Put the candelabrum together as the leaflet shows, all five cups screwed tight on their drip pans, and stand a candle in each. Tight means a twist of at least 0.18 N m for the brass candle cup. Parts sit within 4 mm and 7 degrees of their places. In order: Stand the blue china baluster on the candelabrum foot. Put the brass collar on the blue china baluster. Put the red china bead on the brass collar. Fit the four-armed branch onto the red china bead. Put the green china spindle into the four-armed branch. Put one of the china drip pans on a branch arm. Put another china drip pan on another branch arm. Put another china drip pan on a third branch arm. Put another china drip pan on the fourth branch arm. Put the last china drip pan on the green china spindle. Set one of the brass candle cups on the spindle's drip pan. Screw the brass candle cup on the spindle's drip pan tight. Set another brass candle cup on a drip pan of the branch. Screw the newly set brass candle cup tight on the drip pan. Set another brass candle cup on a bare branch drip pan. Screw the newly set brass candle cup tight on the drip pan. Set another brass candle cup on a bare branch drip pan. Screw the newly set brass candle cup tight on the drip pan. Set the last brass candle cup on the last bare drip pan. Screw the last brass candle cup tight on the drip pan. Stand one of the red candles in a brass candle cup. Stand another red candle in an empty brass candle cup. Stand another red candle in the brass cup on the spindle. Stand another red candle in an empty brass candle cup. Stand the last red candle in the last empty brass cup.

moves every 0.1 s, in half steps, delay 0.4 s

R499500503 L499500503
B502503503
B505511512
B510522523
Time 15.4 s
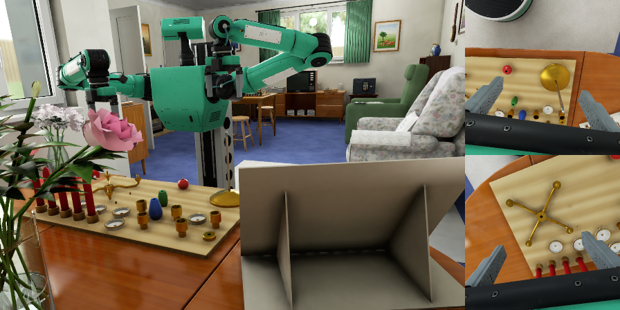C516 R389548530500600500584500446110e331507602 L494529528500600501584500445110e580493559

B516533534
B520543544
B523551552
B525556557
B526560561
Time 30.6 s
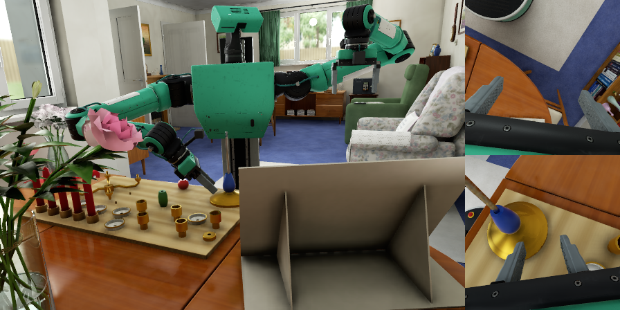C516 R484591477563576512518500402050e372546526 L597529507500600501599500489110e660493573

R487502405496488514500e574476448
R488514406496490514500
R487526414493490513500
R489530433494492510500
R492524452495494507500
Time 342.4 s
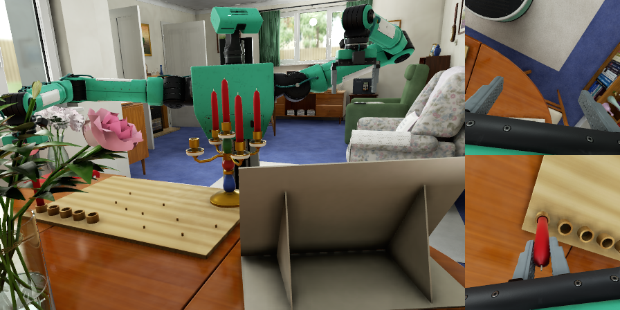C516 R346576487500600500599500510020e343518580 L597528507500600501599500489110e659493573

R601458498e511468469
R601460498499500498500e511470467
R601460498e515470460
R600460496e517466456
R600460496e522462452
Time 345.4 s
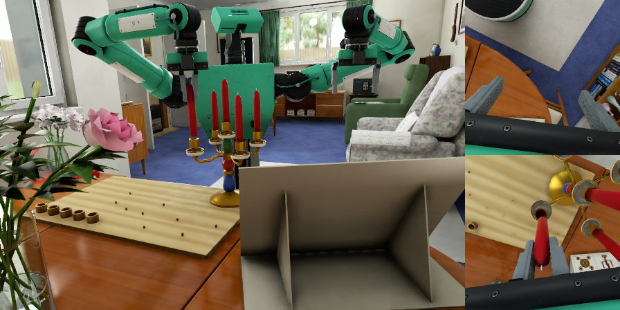C516 R471526482500600500599500510020e389475527 L597529508500600501599500489110e659494573

R498506513
R498508508
R498510505
R497512504
R497514504
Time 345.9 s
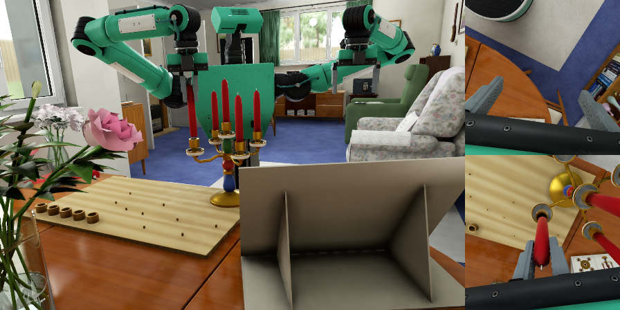C516 R471526484500600500599500510020e388476528 L597529507500600501599500489110e659494573

R496512502
R498512501
R499512503
R499514503
R499512503
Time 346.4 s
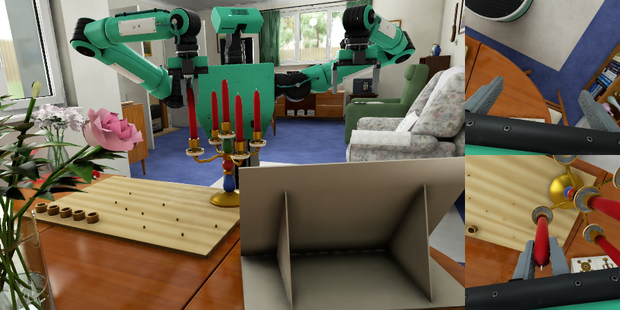C516 R471529485500600500599500510020e387477528 L597529507500600501599500489110e659494573

R499512503
R499512503
R498514501
R498510501
hold
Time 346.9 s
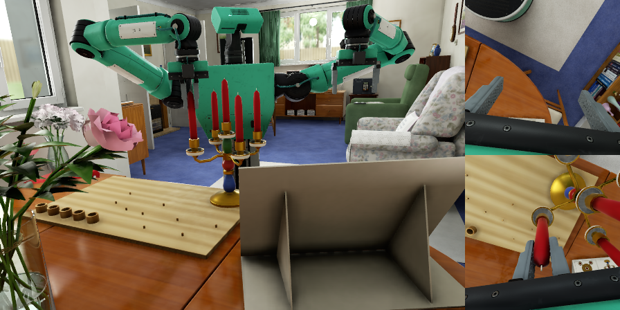C516 R471532485500600500599500510020e387478527 L597529507500600501599500489110e659494573

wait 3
R497502504
hold
hold
R497500504
hold
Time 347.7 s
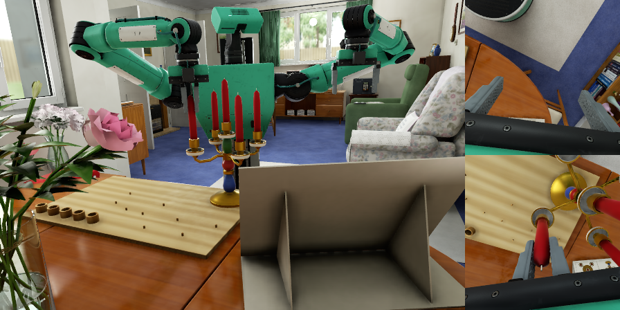C516 R471534485500600500599500510020e387479526 L597529507500600501599500489110e659494573

hold
R496502502500502500520
hold
R499502503500500500500
hold
hold
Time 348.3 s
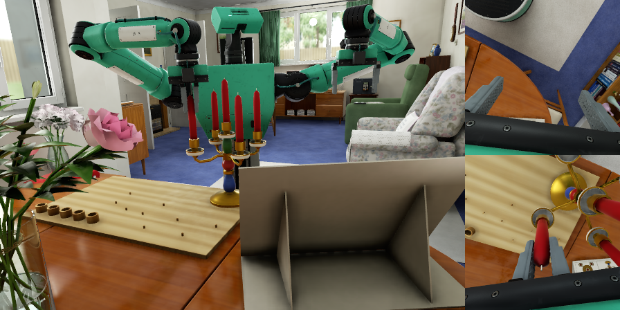C516 R471534485500600500599500510020e387479527 L597529507500600501599500489110e659494573

hold
hold
R496476502500500500505
R495450503e505474513
R493422504e509464520
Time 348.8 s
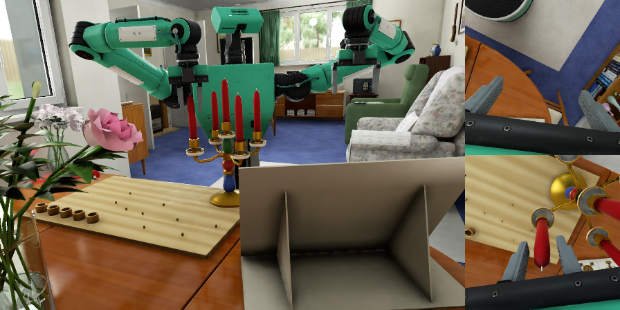C516 R471534485500600500600500510040e387479526 L597529507500600501599500489110e659494573

R488408504500500500510e507466521
R471406502e498472526
R451414502500500500510e485478531
R431428503e472488536
R420442503e465496537
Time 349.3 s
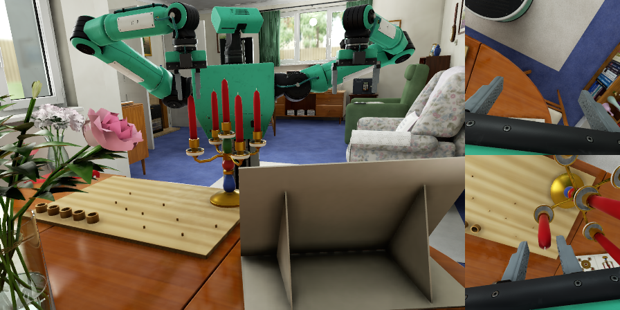C516 R470522485500600500600500510041e387475529 L597529508500600501599500489110e659494573

R431470503
R452494503
R476506502
hold
hold
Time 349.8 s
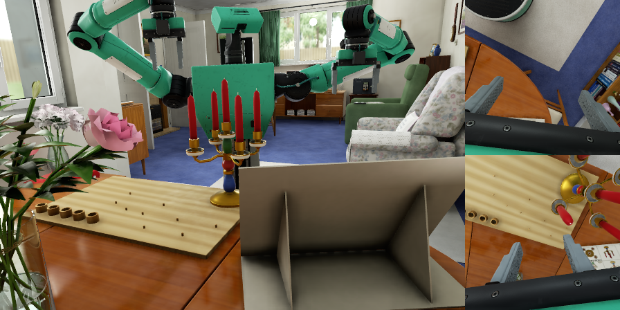C516 R457503485500600500600500510060e382471538 L597529508500600501599500489110e659493573

hold
hold
hold
hold
hold
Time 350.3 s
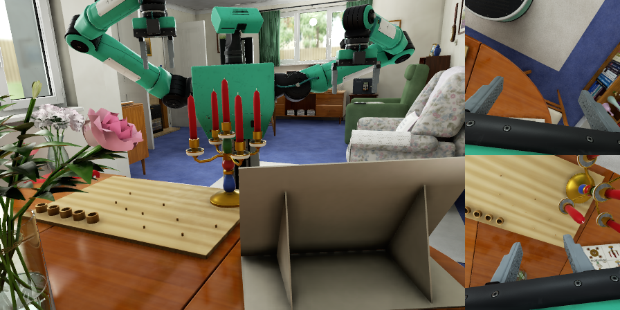C516 R450502485500600500600500510060e378472540 L597529507500600501599500489110e659494573

hold
hold
hold
hold
hold
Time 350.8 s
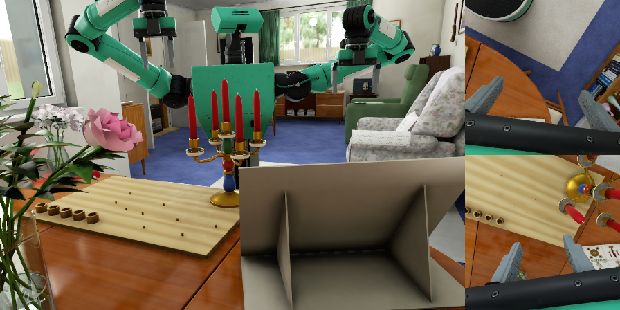C516 R450502485500600500600500510060e378472540 L597529507500600501599500489110e659494573

hold
